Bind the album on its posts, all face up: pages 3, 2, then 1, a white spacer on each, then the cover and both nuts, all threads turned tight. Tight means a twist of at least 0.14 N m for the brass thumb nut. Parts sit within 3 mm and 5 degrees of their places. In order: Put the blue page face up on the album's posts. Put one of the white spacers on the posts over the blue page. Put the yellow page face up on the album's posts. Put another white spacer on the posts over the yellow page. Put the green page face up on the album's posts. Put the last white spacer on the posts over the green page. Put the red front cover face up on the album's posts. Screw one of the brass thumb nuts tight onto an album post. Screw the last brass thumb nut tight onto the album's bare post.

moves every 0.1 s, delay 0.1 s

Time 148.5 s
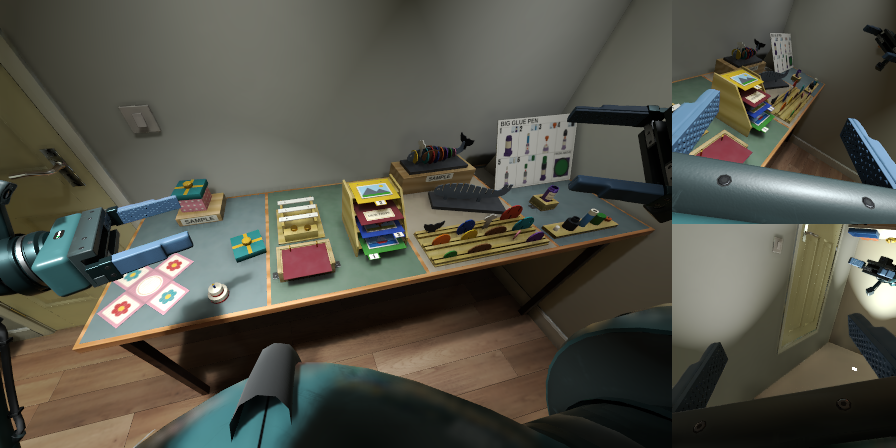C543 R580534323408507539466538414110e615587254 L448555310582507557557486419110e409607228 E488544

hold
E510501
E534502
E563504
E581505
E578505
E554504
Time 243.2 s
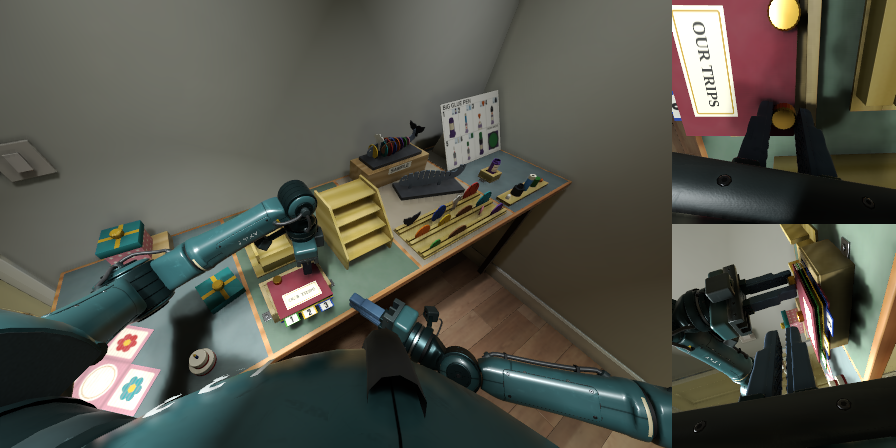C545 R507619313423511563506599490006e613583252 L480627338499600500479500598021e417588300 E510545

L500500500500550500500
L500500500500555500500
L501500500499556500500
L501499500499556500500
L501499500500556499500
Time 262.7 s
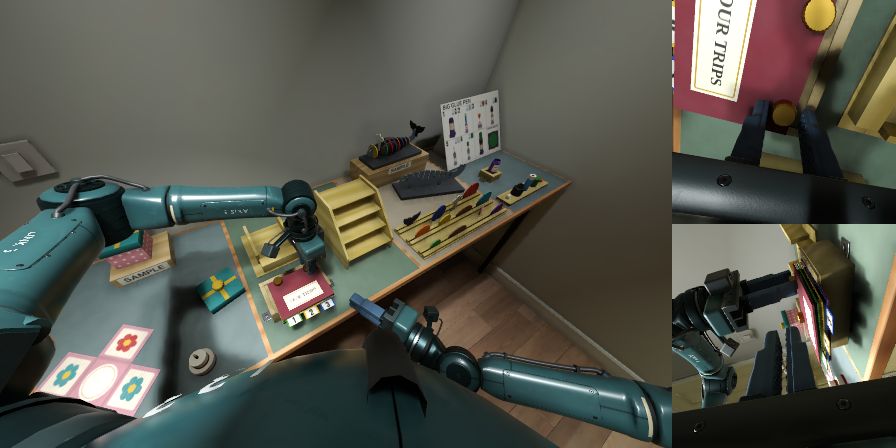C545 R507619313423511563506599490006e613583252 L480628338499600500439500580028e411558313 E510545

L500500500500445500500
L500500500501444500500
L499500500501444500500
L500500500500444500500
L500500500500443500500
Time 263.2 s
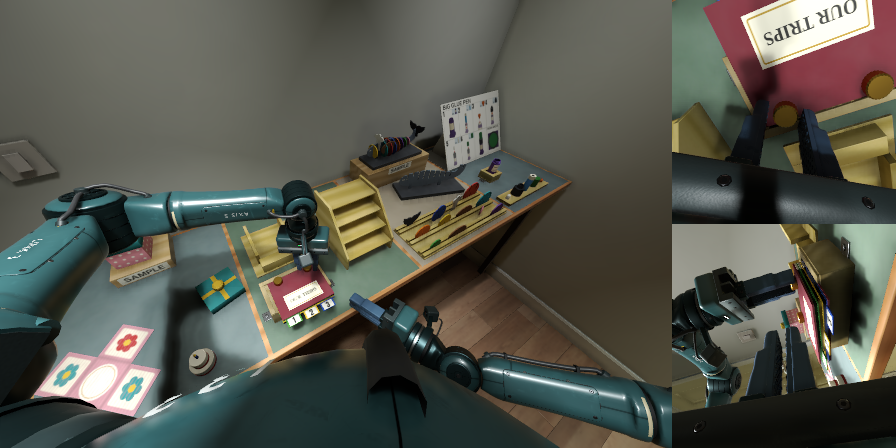C545 R507619313423511563506599490006e613583252 L480628338499600500400499496028e411562312 E510545

L500501500500443500500
L500500500500444500500
L500500500500444500500
L500500500500444501500
L500500500500444501500
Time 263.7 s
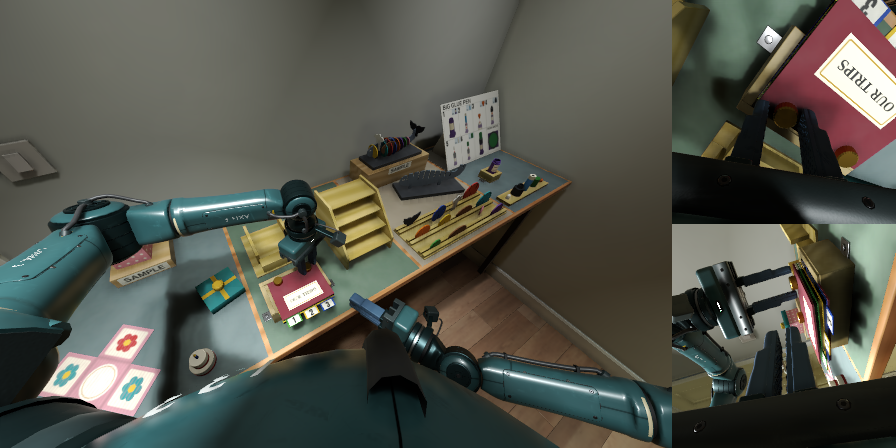C545 R507619313423511563506599490006e613583252 L480628338499600499451499413028e411566311 E510545

L500500500501444500500
L499500500501443500500
L499500500500443500500
L500500500500444500500
L500500500500444501500
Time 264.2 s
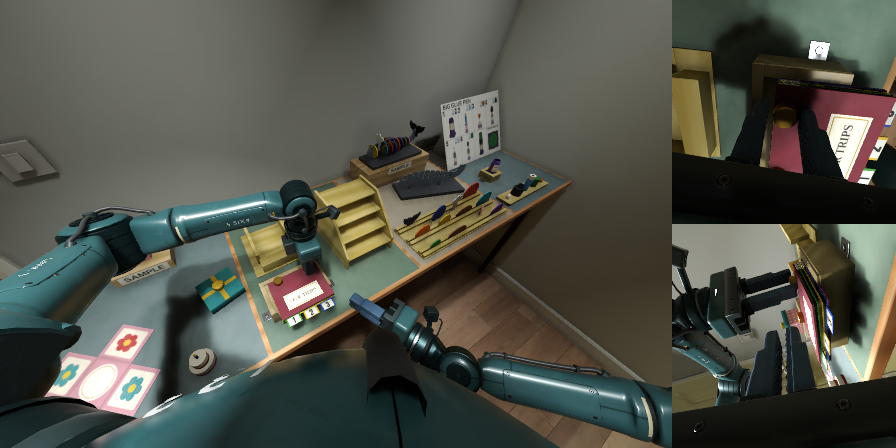C545 R507619313423511563506599490006e613583252 L480628338499600500548500413028e411570309 E510545

L500500500501443501500
L500501500501443500500
L500500500501446500500
L500500500500453500500
L500500500500463500500
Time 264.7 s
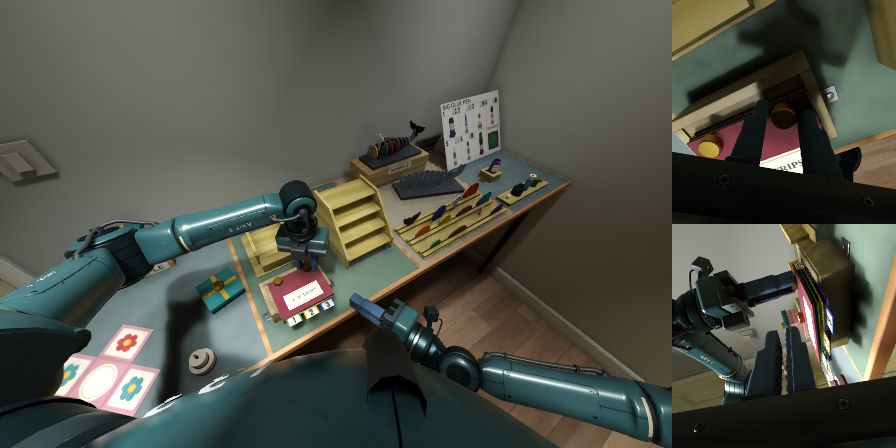C545 R507619313423511563506599490006e613583252 L480628338499600500600501494028e412576306 E510545

L500501500500479500500
L500500500
hold
hold
L500500500500500500485
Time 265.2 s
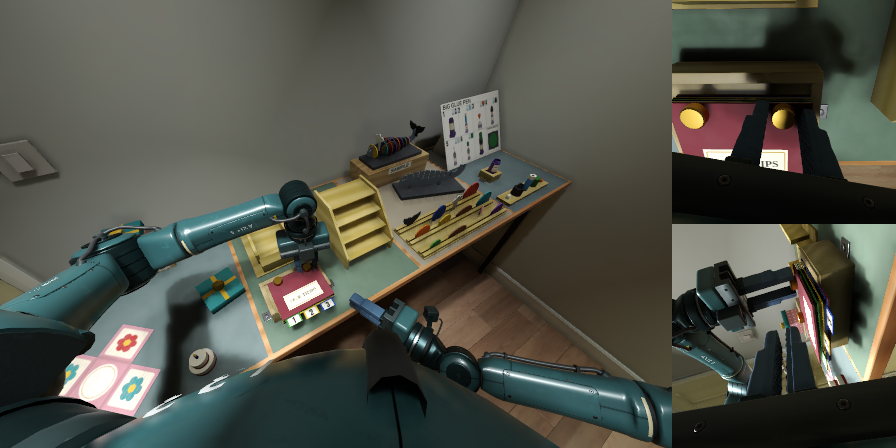C545 R507619313423511563506599490006e613583252 L480628338499600500596501528028e413578306 E510545

hold
hold
hold
hold
hold
L500500500500507500504
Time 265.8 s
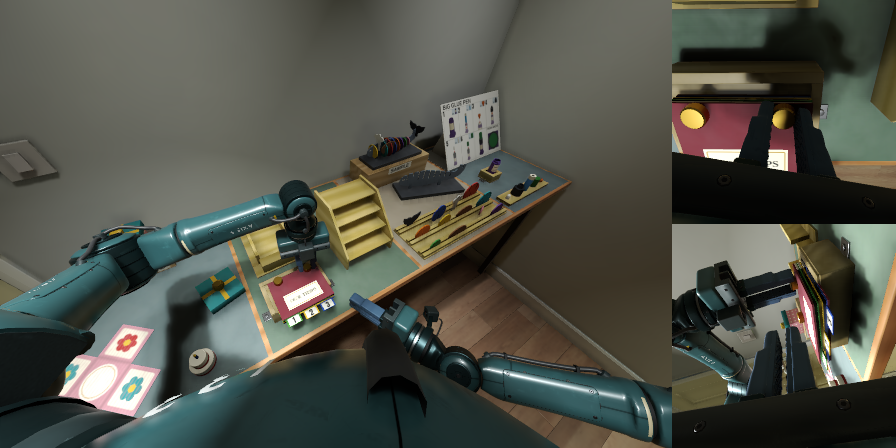C545 R507619313423511563506599490006e613583252 L480628338499600500596501529020e413578306 E510545

L500500500500520500500
L500500500500534500500
L500500500499546500500
L500500500499553500500
L501500500500555500500
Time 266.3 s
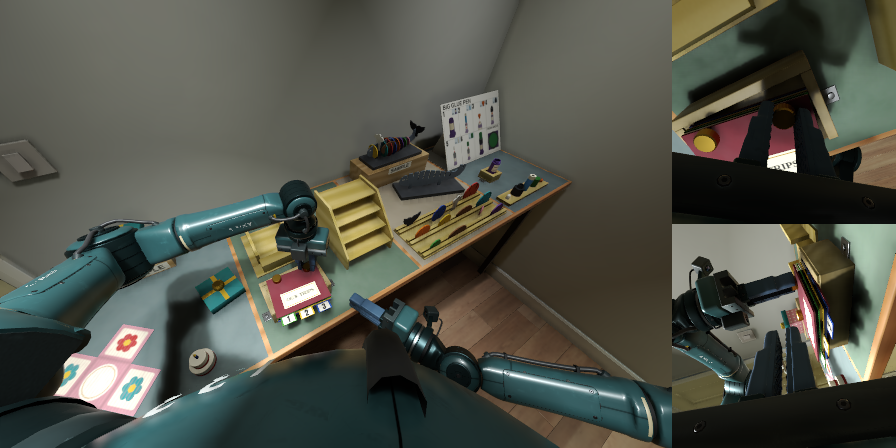C545 R507619313423511563506599490006e613583252 L480628338499600500597501475020e412575307 E510545

L501500500500555500500
L500500500499556500500
L500500500499556500500
L500500500500556500500
L500500500500556499500
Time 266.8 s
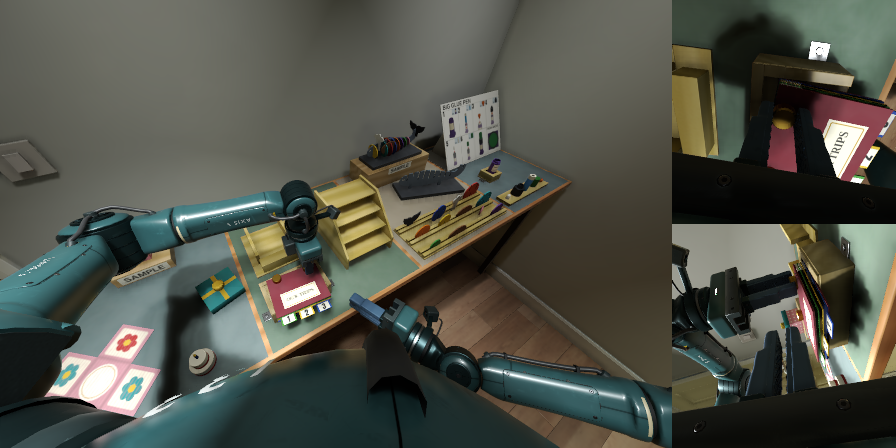C545 R507619313423511563506599490006e613583252 L480628338498600500532500405020e411570309 E510545

L500500501499556500500
L500500501500556500500
L500500501500556500500
L501500501500556500500
L501500501500556500500
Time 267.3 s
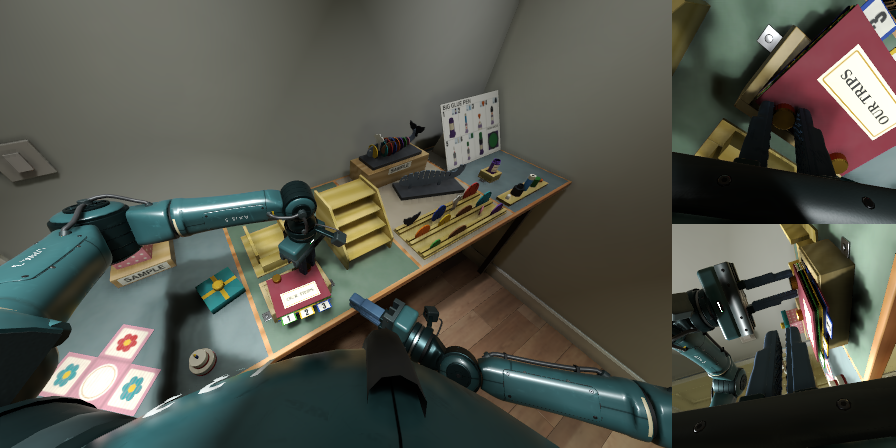C545 R507619313423511563506599490006e613583253 L480628337499600500438499422020e411565311 E510545

L501500502500556500500
L501500502499557500500
L501500502500552500500
L501500502500543500500
L502500502501529499500
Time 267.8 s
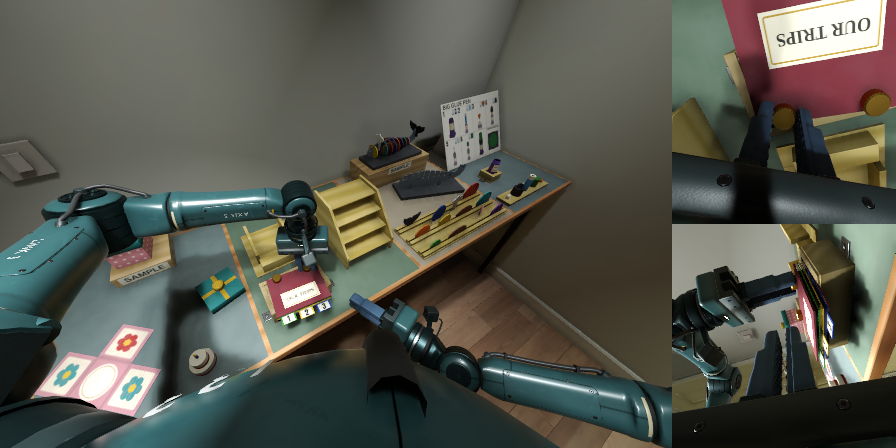C545 R507619313423511563506599490006e613583253 L480628337498600499400498505020e411562312 E510545

L502500502501515499500
hold
hold
R500500501500500500524 L502500502501501500517
hold
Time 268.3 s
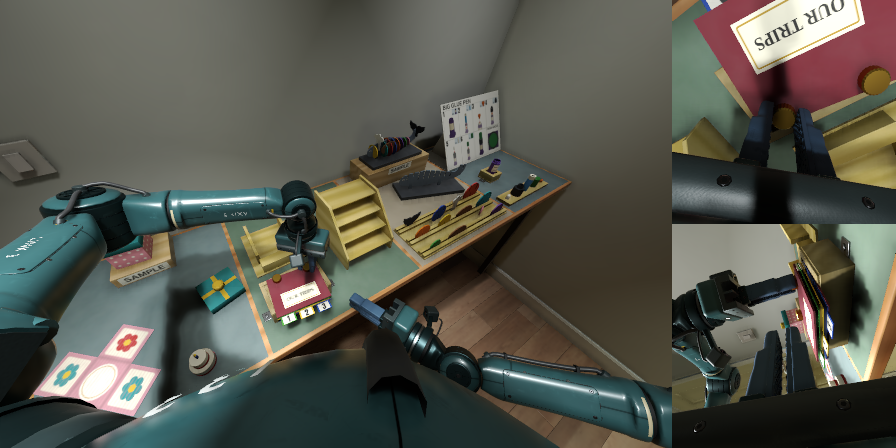C545 R507619313423511563506599490006e613583253 L480628337498600499403499523020e411561313 E510545

hold
hold
hold
hold
L500499500
L500496500
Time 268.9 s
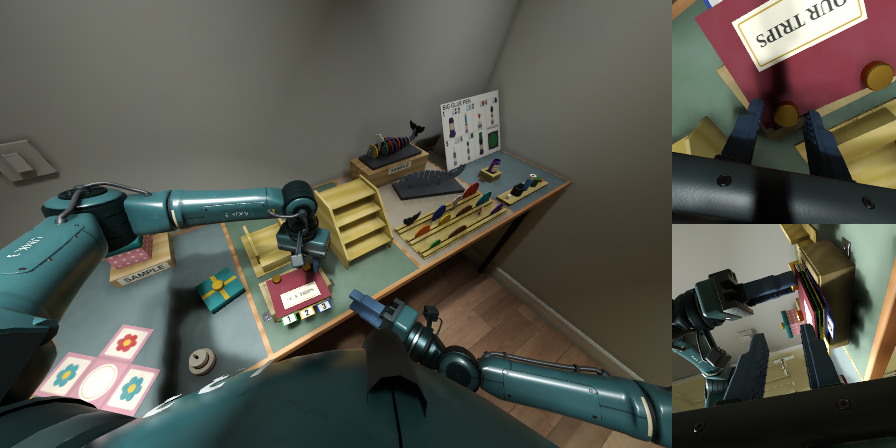C545 R507619313423511563506599490030e613583253 L480628338498600500403498524037e411561313 E510545

L500491500
L499483500
L497475498
L491467495
L486464492
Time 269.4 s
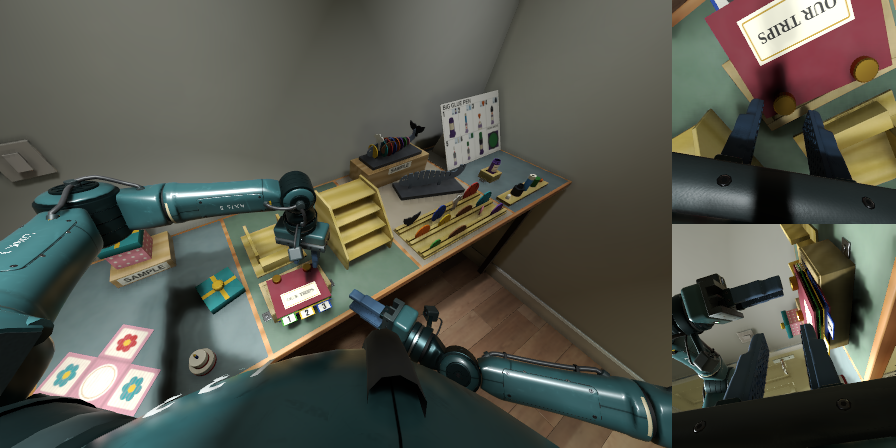C545 R507619313423511563506599490030e613583252 L480621337498600500403498524037e410558313 E510545

L483468491
L484475491
L488484493
L493490496
L497495499
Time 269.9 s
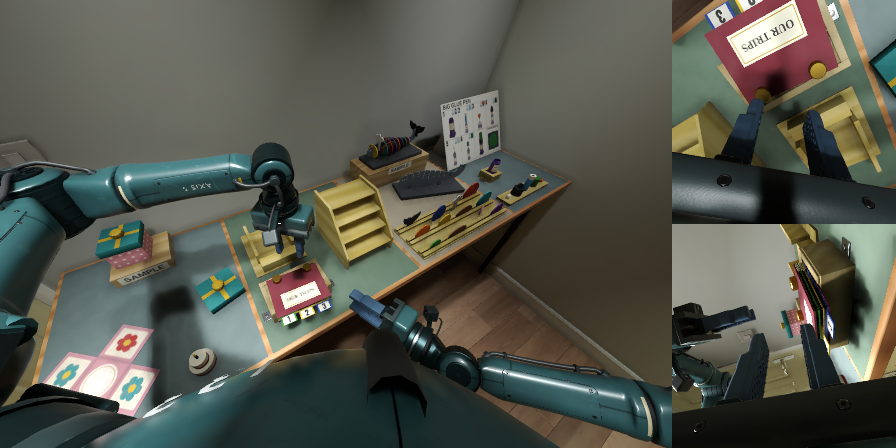C545 R507619313423511563506599490030e613583253 L472607333499600500403499524037e401551310 E510545

hold
hold
hold
hold
hold
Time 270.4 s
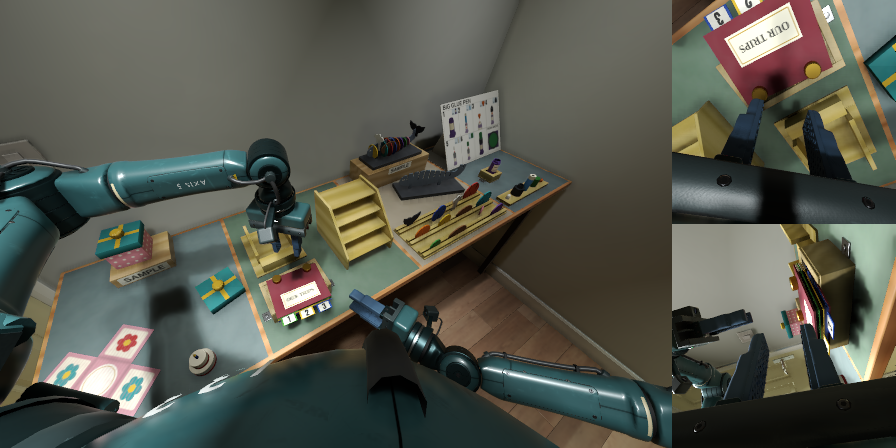C545 R507619313423511563506599490030e613583253 L471605333498600500403499524037e401550310 E510545

hold
hold
hold
hold
hold
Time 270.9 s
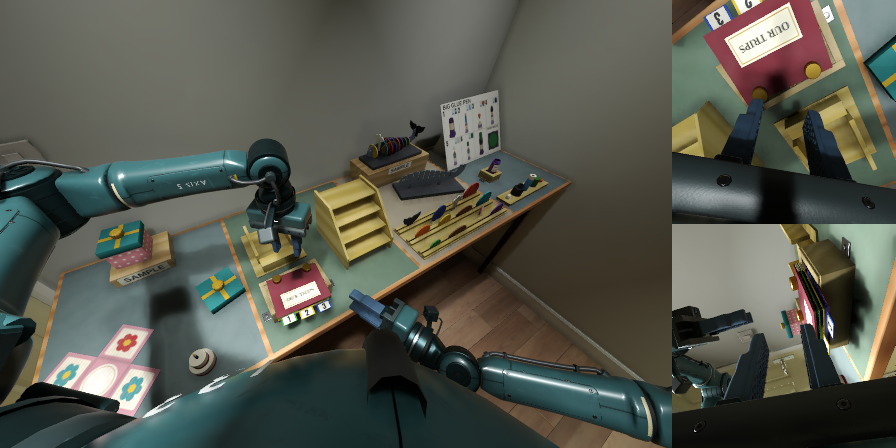C545 R507619313423511563506599490030e613583253 L471605333498600500403498524037e401551310 E510545

done
